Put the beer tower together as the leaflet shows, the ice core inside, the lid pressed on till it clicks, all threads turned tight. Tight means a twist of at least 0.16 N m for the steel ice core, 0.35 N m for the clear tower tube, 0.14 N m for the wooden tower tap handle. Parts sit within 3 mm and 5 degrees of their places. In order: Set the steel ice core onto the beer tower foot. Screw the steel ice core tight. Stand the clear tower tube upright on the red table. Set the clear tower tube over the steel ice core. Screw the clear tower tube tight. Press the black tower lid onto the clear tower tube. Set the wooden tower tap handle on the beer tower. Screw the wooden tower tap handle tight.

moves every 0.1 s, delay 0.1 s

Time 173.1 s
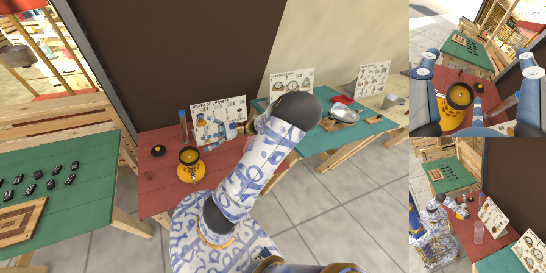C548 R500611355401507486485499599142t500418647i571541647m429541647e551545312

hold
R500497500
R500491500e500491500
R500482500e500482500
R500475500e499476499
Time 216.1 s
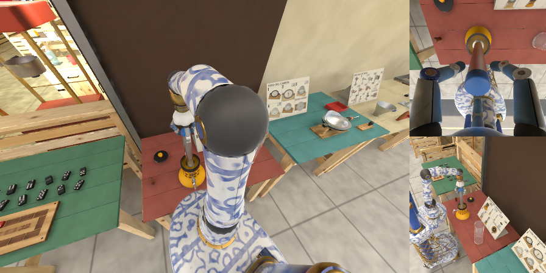C548 R481614360500600500600500499054t500465646i530517647m470517647e510529287

R500500500500442500500
R500500500500443500500
R500500501501443500500
R501500500501441500500
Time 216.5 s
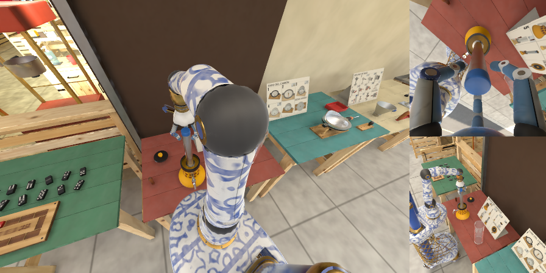C548 R481614360500600500567500574054t500465646i530517647m470517647e510529287

R501500500501442500500
R500500500501442500500
R500499500501442500500
R500499500501442499500
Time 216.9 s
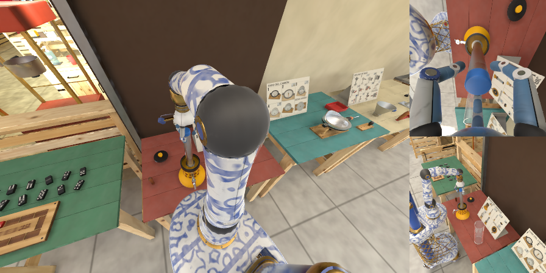C548 R481614360500600500490500600054t500465646i530517647m470517647e510529287

R500500500501443499500
R500500500500442499500
R500500500500442500500
R500500500501442500500
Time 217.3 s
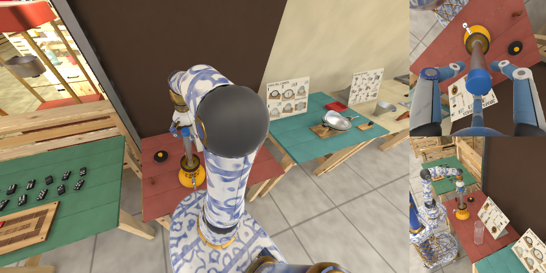C548 R481614360500600500420500560054t500465646i530517647m470517647e510529287

R500500500501443500500
R500500500501442499500
R500500500501442499500
R500500500501442500500
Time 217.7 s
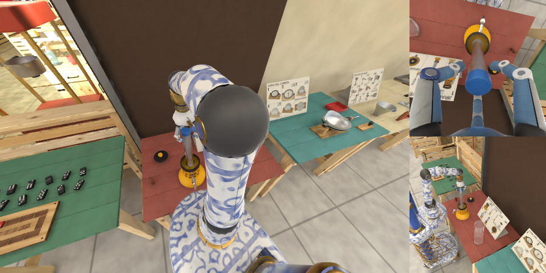C548 R481614360500600500402501481054t500465646i530517647m470517647e510529287

R500499500501442500500
R500500500501442500500
R500500500501442499500
R500500500501446499500
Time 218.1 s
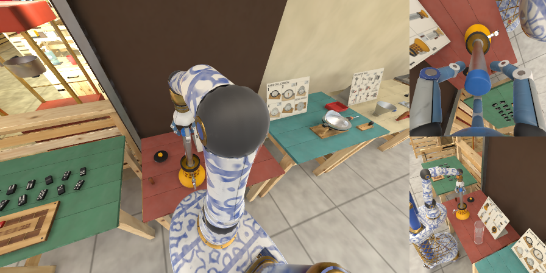C548 R481614360500600500448500415054t500465646i530517647m470517647e510529287

R500499500500465500500
R500500500500486500500
R500500500
hold
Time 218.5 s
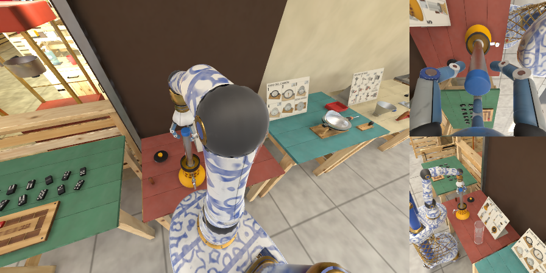C548 R481614360500600500477500403054t500465646i530517647m470517647e510529287

Rt500502500i497498500m502499500
Rt500507500i492496500m507496500
Rt500511500i489494500m510494500
Rt500511500i489494500m510494500
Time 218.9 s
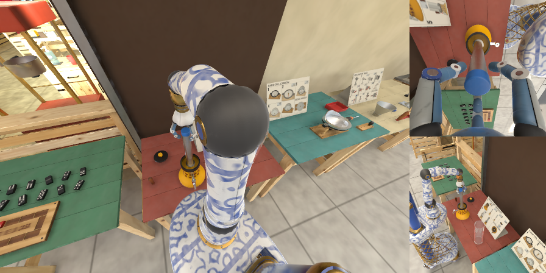C548 R481614360500600500477500403041t500472646i524514647m475514647e510529287

Rt500509500i495497500m506497500
Rt500503499i494497497m505497498
Rt500510495i485491491m515492492
Rt500517492i476486486m523487487
R500500500500504500500t500519491i475485485m525486486
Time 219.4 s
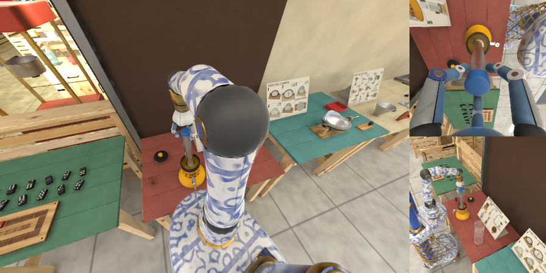C548 R481614360500600500477500403035t500475646i521512647m478513647e510529287

R500499500500523500500i475486486m524486487
R500499500499543500500
R500500500499554501500i475487486
R500500500499556501500
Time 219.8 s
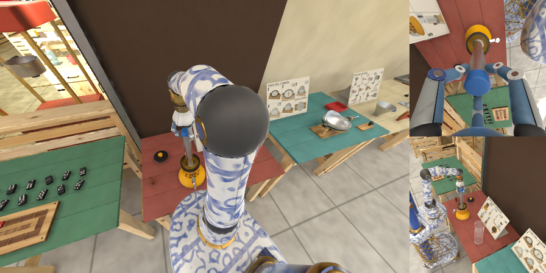C548 R481614360501600500440500420034t500475646i521512646m478513646e510529287

R500500500499557500500
R500500501499557500500
R500500500499557500500
R500500500499557500500
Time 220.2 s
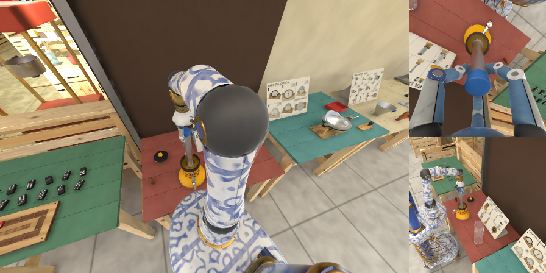C548 R481615360500600500401500490034t500476646i521512646m478513646e510529287

R500500501499557500500
R501500501500557501500
R501500500500557501500
R501500500499557501500
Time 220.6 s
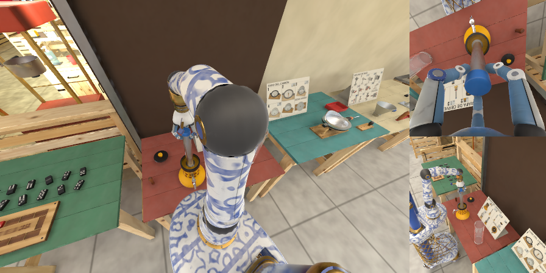C548 R481615360500600500424500566034t500476646i522512647m479513646e510529287

R501500501499557500500
R501500501499557500500
R501500500499557501500
R501500500499557501500
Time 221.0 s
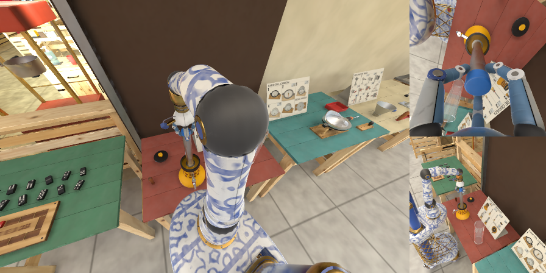C548 R481615360501600500496500600034t500476646i522512647m479513646e510529287

R501501500499557500500i474488486m522485487
R501501500500556500500
R501501500500557500500
R501501500499557501500
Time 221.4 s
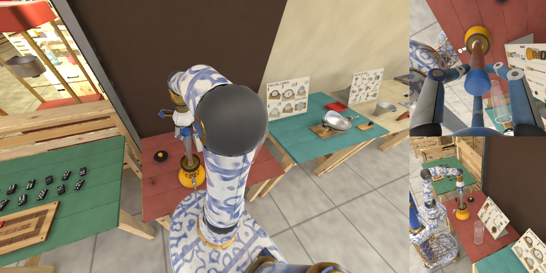C548 R481615360501600500570499571034t500475646i521512646m478513646e510529287

R501501500499557501500
R501501500500556500500
R501501500500548500500
R500501500499538500500
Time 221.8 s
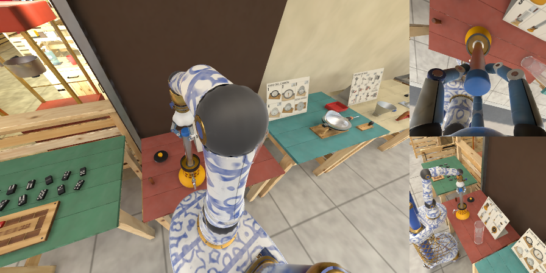C548 R481615360500600500600500499034t500475646i521512646m479513646e510529287

R500501500499526500500
R500501500500517500500i473490487m521484488
R501501500500513500500
R501501500500513500500
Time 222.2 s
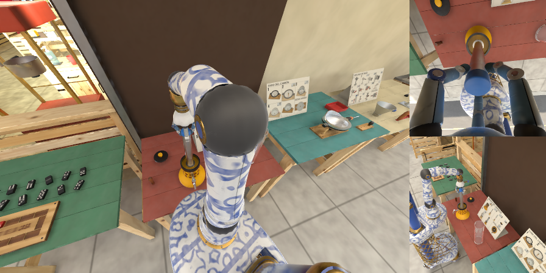C548 R481615360500600500594500465034t500475646i523511647m480514646e510529287

R501501500500513500500i472491486m519483488
R501501500500513500500
R501502501500512500500i471493486m517481488
R501502501500512500500i470495486m516480489
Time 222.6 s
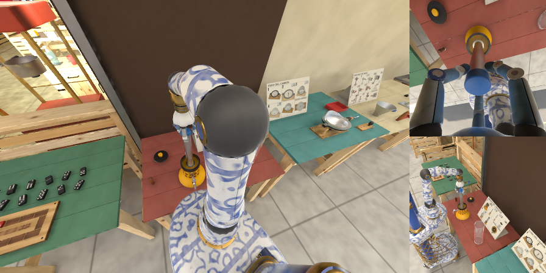C548 R481615360500600500586500450034t500475646i524509647m482516646e510529287

R501501501499508500500i469496486m515478489
R501501500499504500500m516476488
Ri469498486
Rm515475487
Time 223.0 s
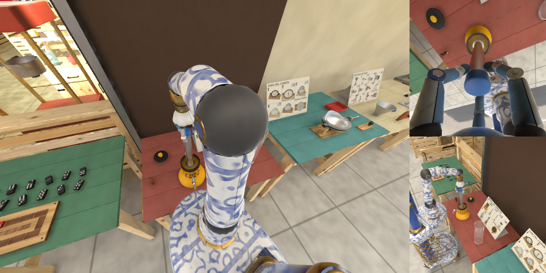C548 R481615360501600500582499443033t500475646i523508646m481517646e510529287

Rt501517493i474500490m513478490
Rt501505499i482505496m504482496
Rt500472504i514517505m478504505
Rt500439497i549533499m447525499
Rt500425483i571539484m430540484
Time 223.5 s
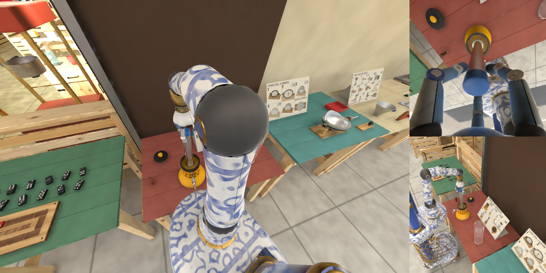C548 R481615360500600500581499442076t500448650i535523651m461520651e509529287

Rt500445479i556529482m450531484
R500500500t500472483i530516483m472517483
Rt500489492i514508489m486508489
hold
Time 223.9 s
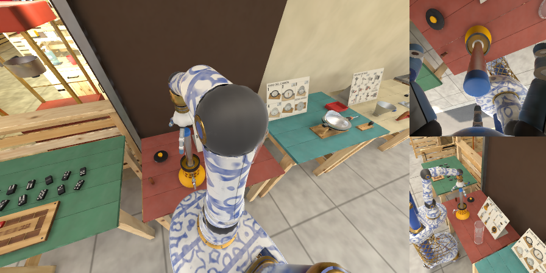C548 R481615360501600500581499442142t500397633i591553633m409552633e509529287

hold
R500490500t500499497i502501498
R501479502500497500500t500500499
R503468509501490501500
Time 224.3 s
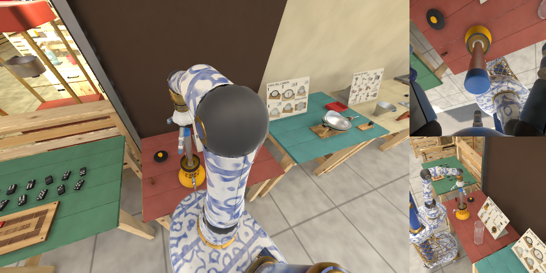C548 R481611360501600500582500443142t500391627i595555629m404555629e510529286

R506464519503482501500
R512468534508473500500
R516476546514467500500
R520483553521463498500
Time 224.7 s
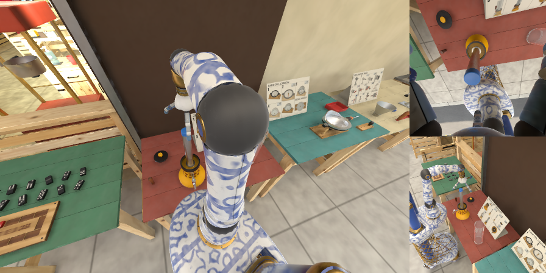C548 R485598373498599510597505476142t500391627i596555628m404555629e510529289

R521488554526461496500
R523490553528460491500
R524492552528460485500
R527495552526459479500
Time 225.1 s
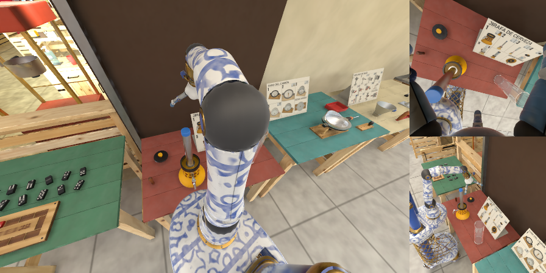C548 R494594396494591541594491533142t500391627i596555628m404555629e511529290

R531496550521460475500
R536498548514460471500
R541501542509462469500
R546505533505461466500
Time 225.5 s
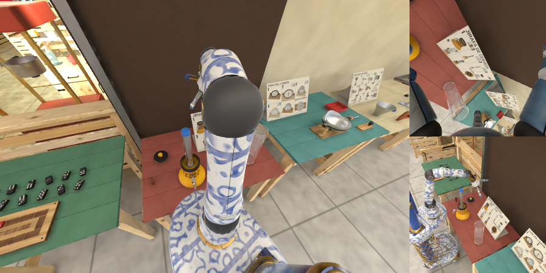C548 R509593415498583556550452572142t500391627i596555628m404555629e511531299

R551509522503462465500
R554512509501463465500
R556515499499462465500
R555516490496462465500
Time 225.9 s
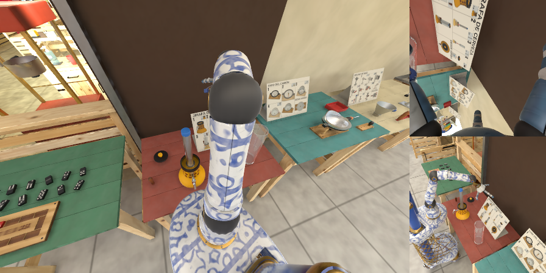C548 R531597420507581558479445581142t500391627i596555628m404555629e515533304

R553517484492463466500
R552518479486462469500e517502502
R551519476480462474500
R551519475474462481500
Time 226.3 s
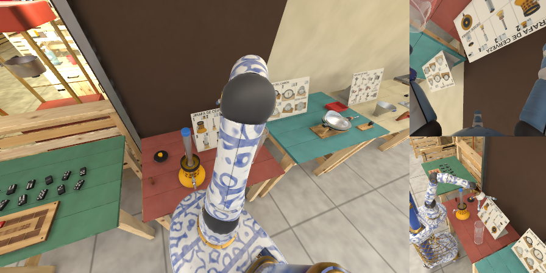C548 R552605412513587547421480558142t500391627i596555628m404555629e522533306

R548520474471462487500
R547522473471462494500
R547523473473463499500
R541526476479468502500
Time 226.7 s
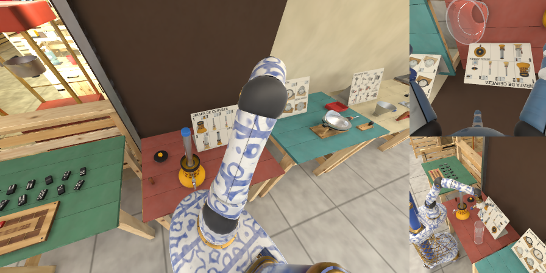C548 R572614399506599514401504510142t500391627i596555628m404555629e534541317

R531528481485475503500
R517526489492482502500
R507521496496489500500
R502513499498495500500
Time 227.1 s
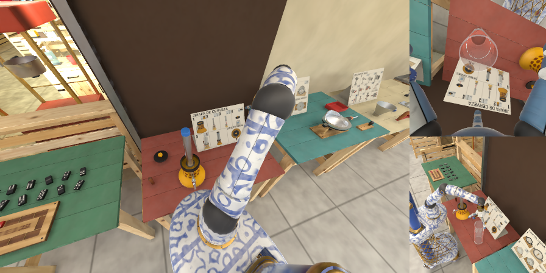C548 R581624393500600500402500482142t500391627i596555628m404555629e542547323

hold
hold
hold
hold
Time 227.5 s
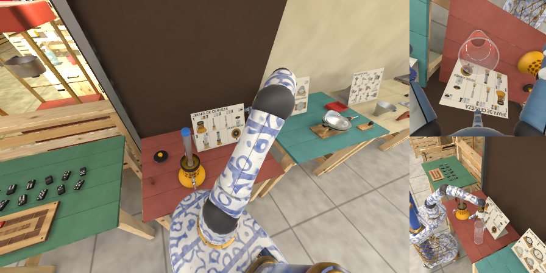C548 R581626393500600500402500480142t500391627i596555628m404555629e543548323

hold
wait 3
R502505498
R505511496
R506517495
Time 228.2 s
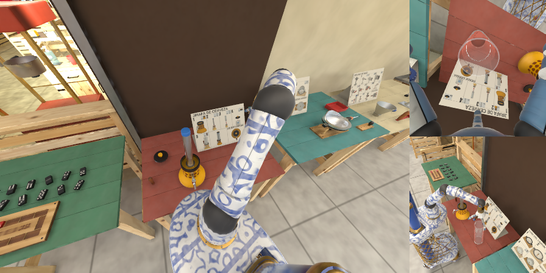C548 R582628393500600500402500480142t500391627i596555628m404555629e543548323

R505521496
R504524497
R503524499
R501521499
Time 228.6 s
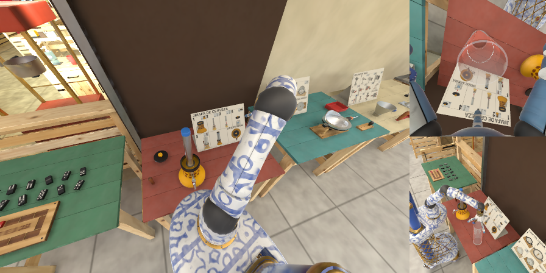C548 R584637391500600499402500480142t500391627i596555628m404555629e545550324

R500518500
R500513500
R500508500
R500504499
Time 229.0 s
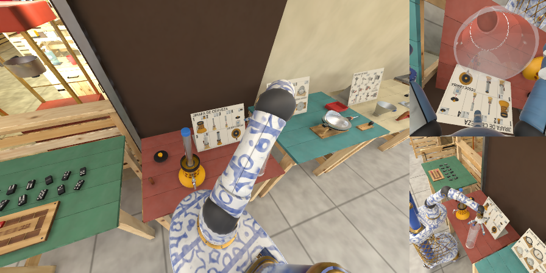C548 R584643391500600500402500480142t500391627i596555628m404555629e546551326

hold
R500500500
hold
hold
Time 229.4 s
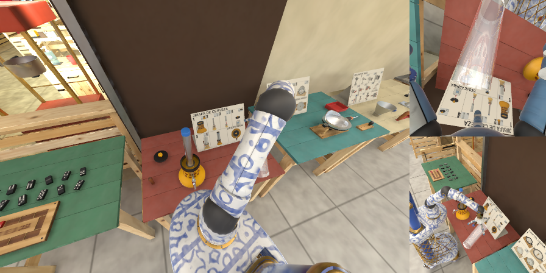C548 R584644391500600500402500480142t500391627i596555628m404555629e546551326

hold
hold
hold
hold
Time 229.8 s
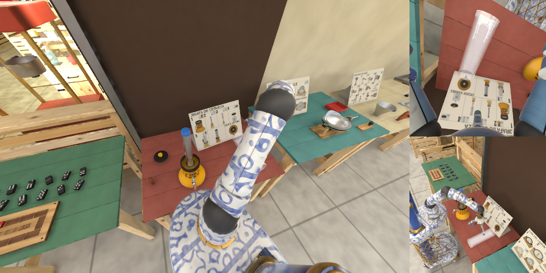C548 R584644391500600500402500480142t500391627i596555628m404555629e546551326

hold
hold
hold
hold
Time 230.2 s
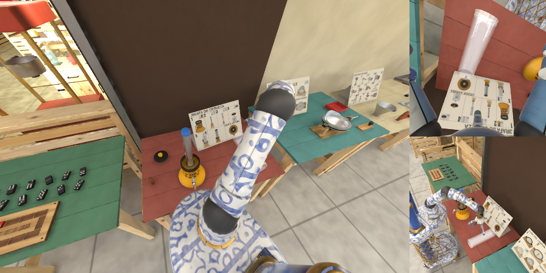C548 R584644391500600500402500480142t500391627i596555628m404555629e546551326

hold
R500492500502507499500t500501501i499499501m502499501
R500485501505515497500t500505505i495497504m506497504
R500479504511524495500t500505504m505497503
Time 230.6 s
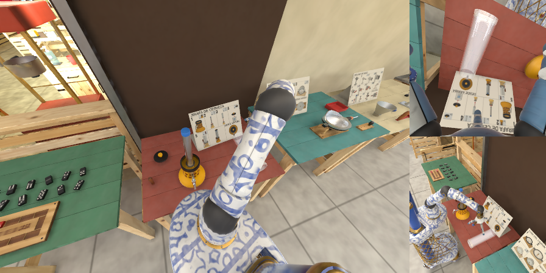C548 R584641391502600503400502490142t500392628i594554630m407554631e544549324

R501479509517530494500t500504503i495498503
R503486515523536495500t500505503i496498502m504498502
R504496521527539498500t500501501i500500499m501500500
R505506523526541503500t500505504i495497504m506496505
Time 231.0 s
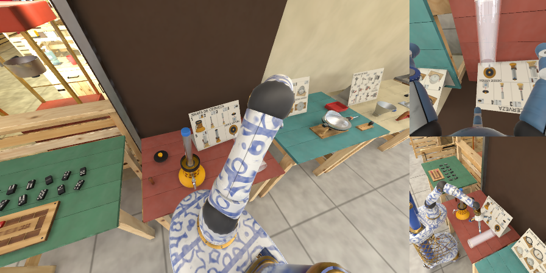C548 R585636398516595528408504540142t500398633i589551633m412551633e536542318

R505514521523543508500t500501501i499499501m501499501
R505522515517543513500t500504503i493496505m507496505
R504526509514544517500t500499500i500500499m499501499
R504528503512544519500t500499500
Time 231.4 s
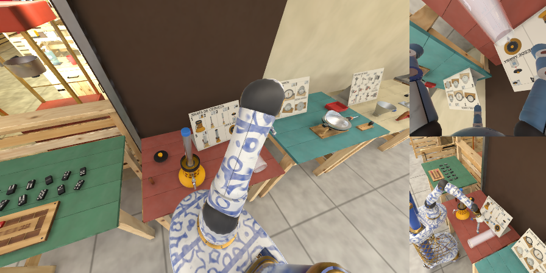C548 R587643405524589540450476583142t500401635i584549636m416549637e534544323

R504528499512544520500t500499499
R503529497512543520500
R502529497510543520500
R502529496504543521500
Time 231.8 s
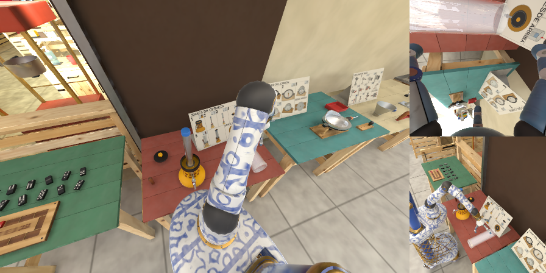C548 R588655404524589539518456588142t500400634i586550635m413550635e533549330

R502528497498542523500
R502527499491539523500
R502527500486537522500
R501526500485533518500
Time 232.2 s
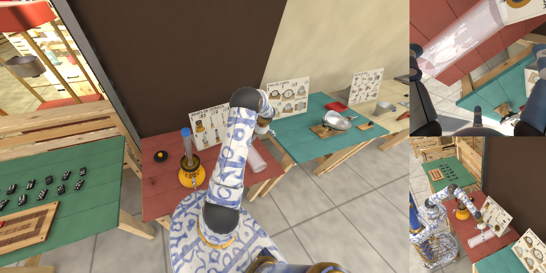C548 R589667403511598518575480563142t500400634i586550635m413550635e532562343

R501525500486529514500
R501522500489523509500
R501518500494517505500
R500510500498509502500
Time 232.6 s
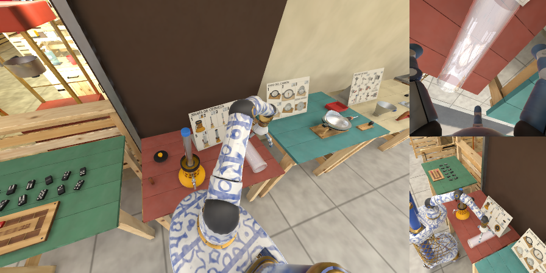C548 R589676402500600500594500534142t500400634i586550635m413550635e535577352

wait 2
R500499500500500500500
hold
R500500500
hold
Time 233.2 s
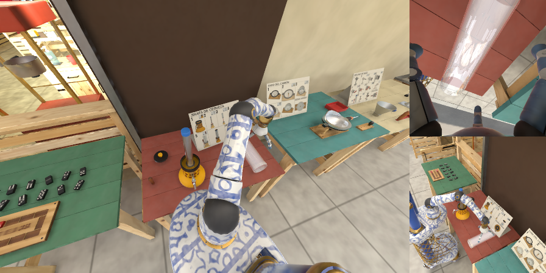C548 R589677402500600500595500532142t500400634i586550635m413550635e536578352

hold
hold
R500500500
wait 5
R498503500
R497507500
R496511500
R496514500
